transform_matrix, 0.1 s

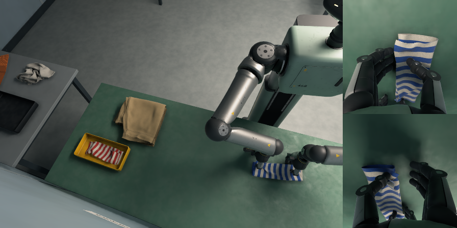R 339 -137 25, 1 -1 -100, -100 -1 -1, 44, tips 0 -32 145, 23 30 147, 0 30 147, -23 29 147. L 347 44 21, 0 0 -100, 100 1 0, 29, tips 0 24 145, 23 -23 147, 0 -23 147, -23 -23 147. Base. Camera 753 -423 1280, -45 -17 -88, -17 98 -10
right matrix: 0.012 -1.000 0.006 0.339 -1.000 -0.012 -0.007 -0.137 0.007 -0.005 -1.000 0.025; gripper: 0.044; thumb: 0.000 -0.032 0.145; index: 0.023 0.030 0.147; middle: 0.000 0.030 0.147; ring: -0.023 0.029 0.147
left matrix: -0.007 1.000 -0.004 0.347 1.000 0.007 0.004 0.044 0.004 -0.004 -1.000 0.021; gripper: 0.029; thumb: 0.000 0.024 0.145; index: 0.023 -0.023 0.147; middle: 0.000 -0.023 0.147; ring: -0.023 -0.023 0.147
base: 0.000 0.000 0.000

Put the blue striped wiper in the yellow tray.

right matrix: 0.012 -1.000 0.006 0.338 -1.000 -0.012 -0.007 -0.137 0.007 -0.005 -1.000 0.021; gripper: 0.043; thumb: 0.000 -0.031 0.145; index: 0.023 0.031 0.147; middle: 0.000 0.030 0.146; ring: -0.023 0.030 0.147
left matrix: -0.007 1.000 -0.004 0.347 1.000 0.007 0.003 0.044 0.003 -0.004 -1.000 0.018; gripper: 0.030; thumb: 0.000 0.025 0.146
